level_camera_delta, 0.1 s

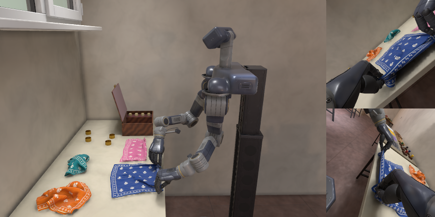R -21 705 1255, -1 100 -5, -22 -5 -97, 0, tips 16 46 121, 22 51 126, 3 47 126, -13 47 122, -27 49 109. L -15 705 1016, -33 94 4, 94 33 -11, 0, tips 17 -49 122, 23 -55 127, 5 -40 121, -12 -47 122, -28 -49 109. Base. Camera 1542, 0 29 96, 100 0 0

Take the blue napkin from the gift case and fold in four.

R505500501501500499500t504530482i496475487m502489493r500500500l499500500 L510501502499500495500t504469481i494530486m500503497r500500500l500500500 B500500500
